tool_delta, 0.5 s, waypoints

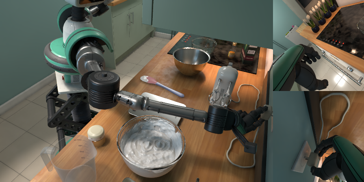R 404 466 487, 89 -18 43, 10 98 19, 34, tips 14 20 124, 24 69 126, 6 70 126, -10 43 56, -22 42 51. L 85 384 1360, 14 99 10, -79 17 -59, 60, tips 15 -9 124, 21 -84 126, 4 -84 126, -12 -85 122, -27 -87 109. Base. Camera 632, 0 61 80, 100 0 0

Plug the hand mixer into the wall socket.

R504501504500500500485t504524494i498486496m500490496r500500500l501500500 L501499500500500500501i500500500m500500500r500500500l500501500 B500500500
